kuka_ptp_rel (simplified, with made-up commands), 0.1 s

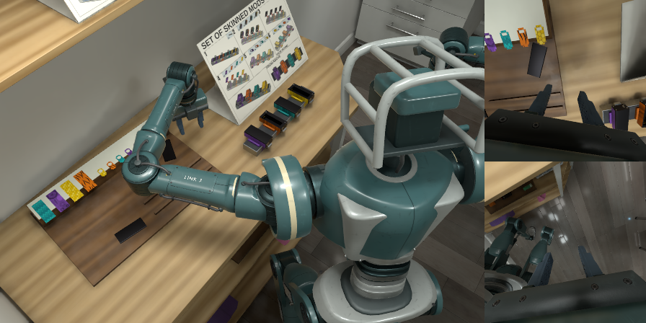R joints 148 67 -123 132 -62 93 30, 302 -262 1004, 0 0 -100, 49 -87 0, 50. L joints 87 68 -81 96 -90 97 43, 457 387 907, 1 0 -100, 25 -97 0, 51. Torso joints 305. Base. Camera -421 374 1876, 59 -9 -80, -20 -98 -3

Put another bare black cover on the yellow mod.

L: PTP_REL {A1 -0.45, A2 0.99, A3 0.13, A4 -2.79, A5 -0.60, A6 -0.30, A7 -5.31}
